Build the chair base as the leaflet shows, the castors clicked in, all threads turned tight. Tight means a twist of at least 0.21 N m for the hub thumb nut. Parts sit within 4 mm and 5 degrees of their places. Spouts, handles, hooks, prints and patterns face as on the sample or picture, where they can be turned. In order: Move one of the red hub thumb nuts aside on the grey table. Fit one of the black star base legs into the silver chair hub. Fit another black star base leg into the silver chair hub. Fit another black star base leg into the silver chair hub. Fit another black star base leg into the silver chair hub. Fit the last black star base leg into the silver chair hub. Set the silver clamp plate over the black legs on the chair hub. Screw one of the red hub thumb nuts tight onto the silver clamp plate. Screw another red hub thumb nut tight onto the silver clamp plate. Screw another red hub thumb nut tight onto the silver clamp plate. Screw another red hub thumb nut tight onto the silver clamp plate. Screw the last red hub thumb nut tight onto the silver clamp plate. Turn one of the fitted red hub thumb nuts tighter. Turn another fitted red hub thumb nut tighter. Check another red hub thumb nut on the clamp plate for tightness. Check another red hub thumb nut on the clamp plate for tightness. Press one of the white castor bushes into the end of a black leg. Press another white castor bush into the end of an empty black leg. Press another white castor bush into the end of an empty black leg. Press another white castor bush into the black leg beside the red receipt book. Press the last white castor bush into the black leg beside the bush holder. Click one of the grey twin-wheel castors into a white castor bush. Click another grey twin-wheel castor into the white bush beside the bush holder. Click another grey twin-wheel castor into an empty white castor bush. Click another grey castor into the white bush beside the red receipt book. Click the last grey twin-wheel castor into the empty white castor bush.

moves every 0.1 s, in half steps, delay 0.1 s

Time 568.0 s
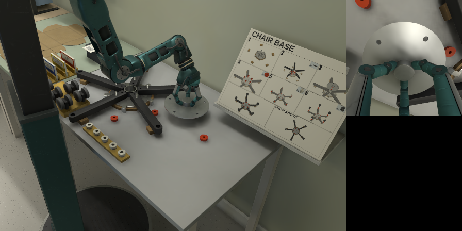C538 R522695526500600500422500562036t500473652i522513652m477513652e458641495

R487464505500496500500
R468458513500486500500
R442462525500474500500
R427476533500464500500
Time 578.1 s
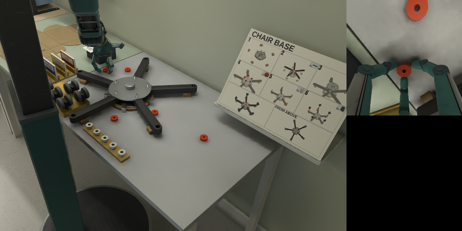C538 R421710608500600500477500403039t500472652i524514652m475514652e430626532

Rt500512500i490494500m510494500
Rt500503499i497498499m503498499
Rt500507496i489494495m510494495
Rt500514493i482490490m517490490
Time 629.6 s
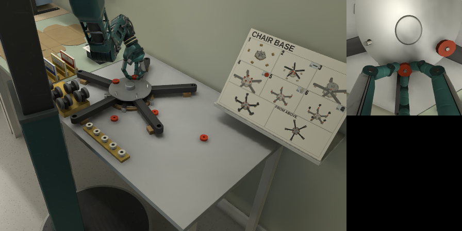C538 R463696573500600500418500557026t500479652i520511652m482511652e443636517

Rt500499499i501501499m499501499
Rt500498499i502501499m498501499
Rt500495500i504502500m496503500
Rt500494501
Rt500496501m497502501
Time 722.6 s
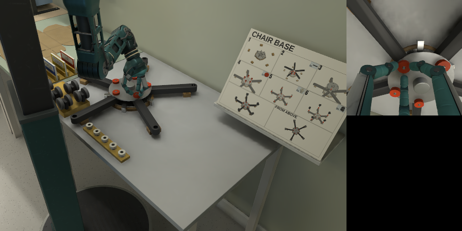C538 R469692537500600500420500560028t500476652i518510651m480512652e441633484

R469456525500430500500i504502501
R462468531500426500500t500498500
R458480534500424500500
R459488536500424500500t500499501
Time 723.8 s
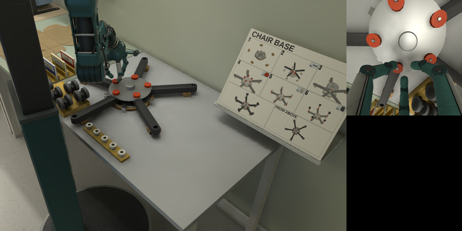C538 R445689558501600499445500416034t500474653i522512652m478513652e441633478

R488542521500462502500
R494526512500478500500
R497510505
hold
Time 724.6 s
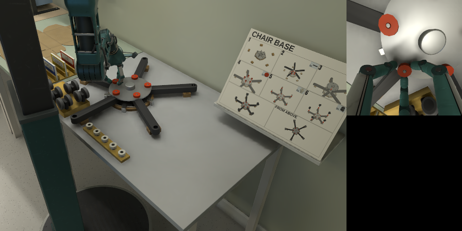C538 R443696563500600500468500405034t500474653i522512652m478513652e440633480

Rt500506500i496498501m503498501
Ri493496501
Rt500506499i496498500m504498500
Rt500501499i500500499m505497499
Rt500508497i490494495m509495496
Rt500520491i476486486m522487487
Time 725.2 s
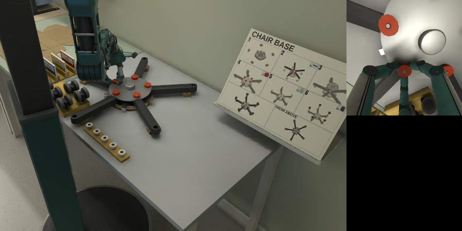C538 R443696563500600500468500405027t500478653i519511653m481511653e440633480

Rt500526487i469482480m529483481
Rt500524487m528484481
hold
R500500498
R500500498500516500500
R500500498500544500500t500526485i467481477m531482478
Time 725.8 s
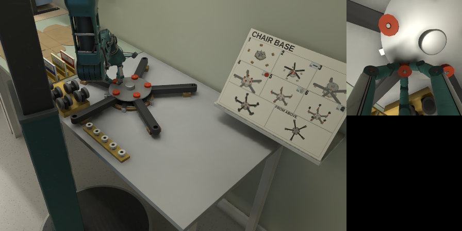C538 R443696563500600500467500406024t500480652i518510652m482510652e440633480

R500500498500568500500t500529483i465479473m534481474
R498500498500582500500t500531480i463478469m537479469
R496498501500590500500i464479471m539478469
R495498503502598500500t500530481i465480472
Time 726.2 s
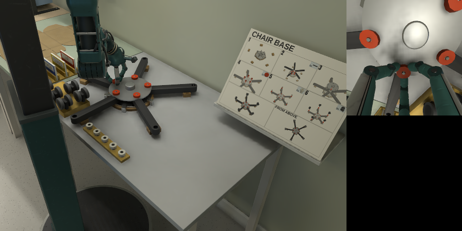C538 R443697562500600500427500432023t500481652i515509651m480512652e440633484

R497500505500600498500
R503500503500600498500
R502500498498594500500t500533480i462478469m534480472
R499500494500586500500i460476468m533481474
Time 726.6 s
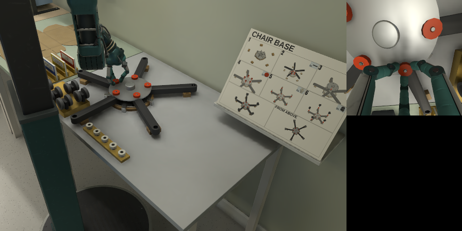C538 R443696563500600500400500494023t500481652i519511653m483510651e437632496

R498500502502576500500t500530482m537479471
R499500504500566498500
R502500500498550500500
R502500498498526502500
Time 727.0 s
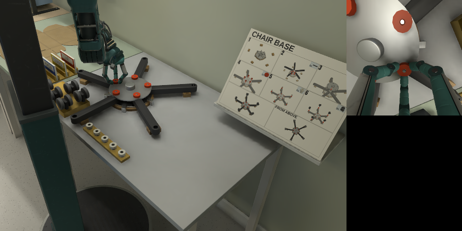C538 R443696563502600500409501542023t500480652i518510652m484509651e436630505

Rt500531481m534480473
hold
hold
Rt500516492i477487487m519489489
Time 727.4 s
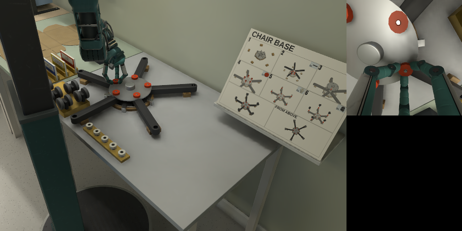C538 R443696563501600500412500547023t500482652i519511653m484509651e437629506

Rt500501500i499500500m501500500
Rt500499500i501500500m499500500
Rt500499500i501500500m499501500
R496502499t500499499i501501499m499500499
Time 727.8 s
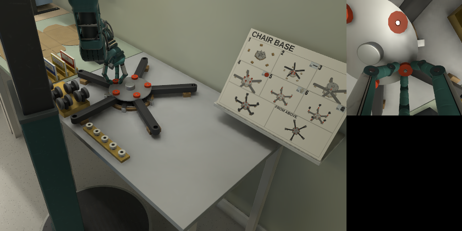C538 R443696563500600500412500547027t500480652i521512653m482510652e437629506

Rt500499499m499501499
Rt500498499i502501500m498501499
Rm498501500
Rm499500500
hold
R500498500500498500500
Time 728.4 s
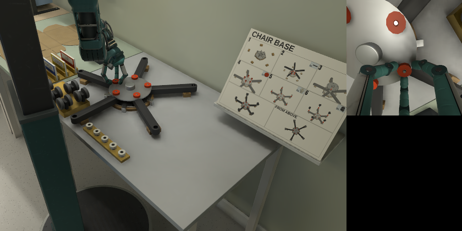C538 R443696562500600500412500548032t500476652i523513653m480512651e436629506

R500494500500492500500
R500484500500484500500
R500472500500474500500
R520458498500470500500
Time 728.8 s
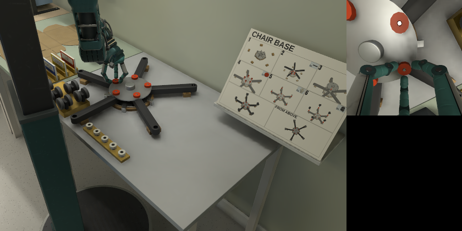C538 R443694563500600500409500540032t500476652i523513653m480512651e436630505

R556448494500470500500t500499501m499501501
R588450490500472500500t500498501
R602466489500472500500i499500500
R608486488500470498500m499501501
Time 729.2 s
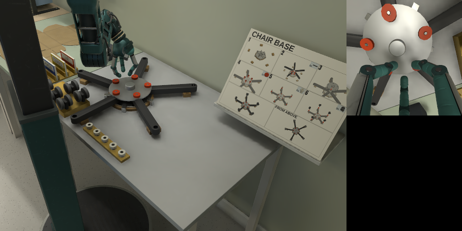C538 R456684561500600500402500520034t500475652i523513653m479512652e439631500

R606504488500466498500
R590528488500466498500
R564552486500470498500
R534560486502478498500
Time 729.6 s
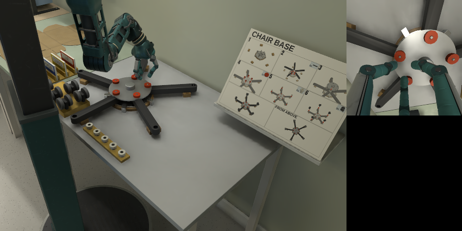C538 R476687559500600499400500496035t500475652i522513653m478513653e443632495

R512552491502486500500
R501534496
R500516498500498500500
hold
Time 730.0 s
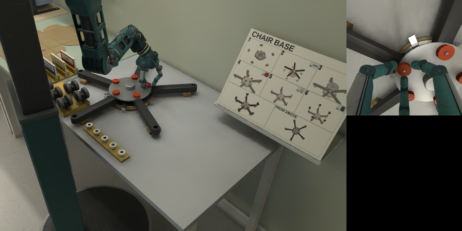C538 R479696557500600500401500487035t500475652i522513653m478513653e444633492

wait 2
Rt500505500i495497500m505497500
hold
Rt500505500i495497500m505497500
Rt500501500i498499499m502499499
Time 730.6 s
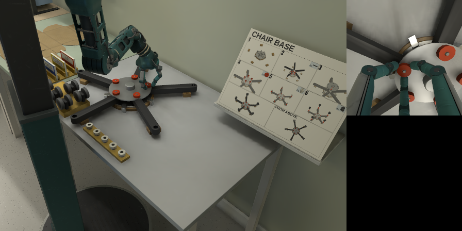C538 R479696557500600500401500487029t500478653i520511653m480511653e444633492

Rt500513494i483490491m517490491
Rt500524487i470482479m530483479
Rt500531480i462478469m538478469
Rt500530481
R498498500
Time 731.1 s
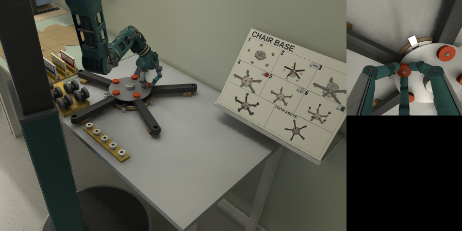C538 R479696557500600500401500487023t500481651i517510652m482511652e444633491

Rt500529482
R498498500500516500500
R498498500500544500500
R498498500500570500500
R498498502500588500500
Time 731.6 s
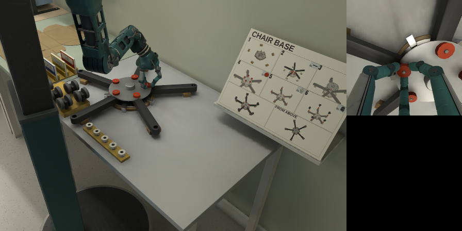C538 R479696557500600500400500500023t500481651i517510652m482511652e444632494

R502500500500594498500i466481472
R503500497500594498500i466481473m534480472
R499500496498586502500i463479471m533480473
R497500495498574502500
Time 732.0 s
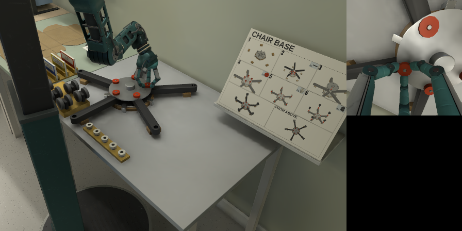C538 R480696557501600501419500558024t500480651i519511652m485509651e447630504

R500500502500552498500m537478471
R503500503500528498500
Ri466480472
hold
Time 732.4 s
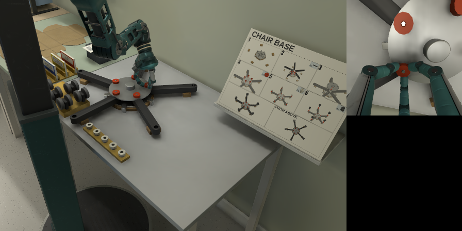C538 R479696557501600500445500583023t500479652i515509651m482510652e449628509

hold
Rt500524487i473485481m529483480
Rt500509497i490494495m511493495
Rt500499500i501500500m500500501
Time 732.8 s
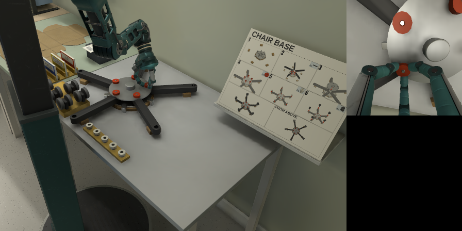C538 R479696557501600500445500584023t500479652i515509651m482510652e449628510

R503500497t500499500m499500500
Rt500499500i501501500m499501500
Rt500498500i501500500m499501499
Rt500495500i504502500m496502499
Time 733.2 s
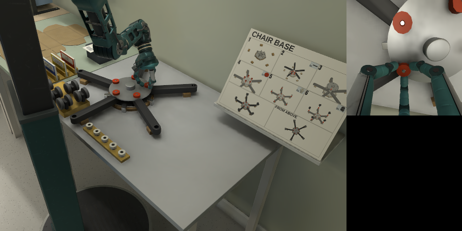C538 R479696557501600500446500584028t500477652i518511652m480512653e450628510

Rt500496500i506503500m496503499
Ri506504500
Ri503502500m498501500
hold
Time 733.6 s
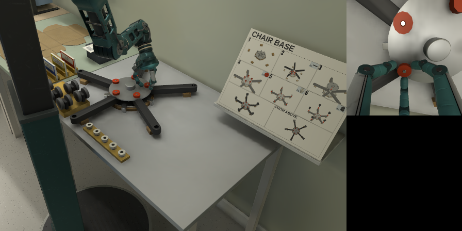C538 R479696557501600500446500584038t500472652i524514652m476514652e450628510

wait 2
R500498500500496500500
R500494500500490500500
R500484500500482500500t500499500
R500472500500476500500
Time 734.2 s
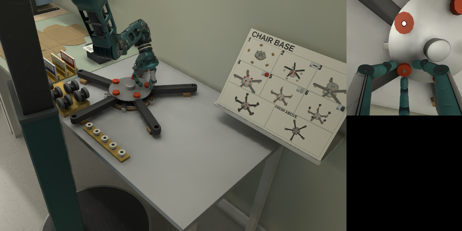C538 R479696557501600500444500583040t500472652i525514652m476514652e449628509

R499460494500470500500
R495452489500468500500
R488458476500466500500
R482472465500466500500
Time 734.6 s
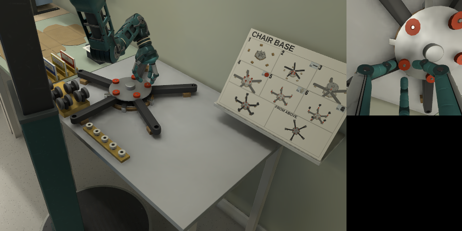C538 R479688556501600500428500569040t500471652i525514652m476514652e447630504

R477490454498470500500
R475500450498474500500
R479504460500480500500
R486504474500488500500
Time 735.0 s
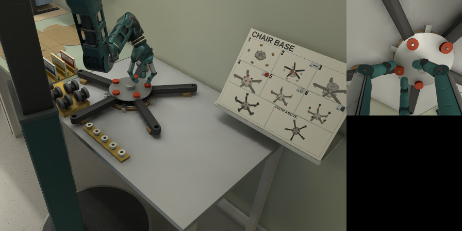C538 R474684547500600500414501551040t500471652i525514652m476514652e443633492

R493504489
hold
R500500500500500500500
hold
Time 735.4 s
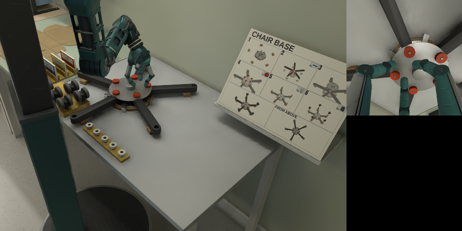C538 R472685543501600500411501546040t500471652i525514652m476514652e442633488

R500500500
B499500501
B493500510
B482500527
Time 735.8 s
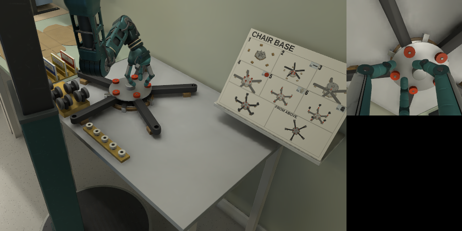C538 R472685543501600500411501546040t500471652i525514652m476514652e442633488

B470499545
R491496498 B462498557
B459498562
R495498497 B461498558
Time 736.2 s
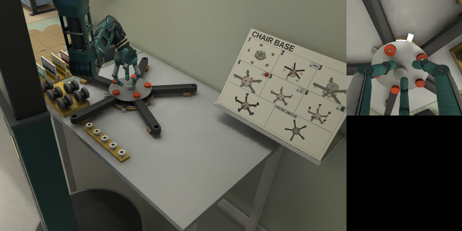C538 R455685543500600500407500536040t500471652i525514652m476514652e431633484

B468498547
B479499531
B492500513
R507502505 B503500511
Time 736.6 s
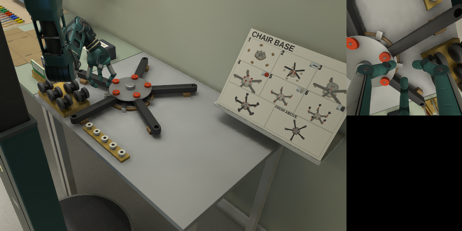C538 R431684538501600500402501522040t500471652i525514652m476514652e417633477

B512500525
B517500544
R498502502 B521501558
B524501567
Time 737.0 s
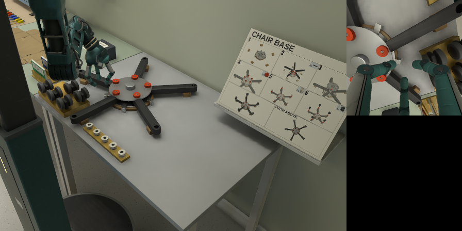C538 R429685543501600500401501515040t500471652i525514652m476514652e418633480

B525501569
B524501566
B521501558
B516501545
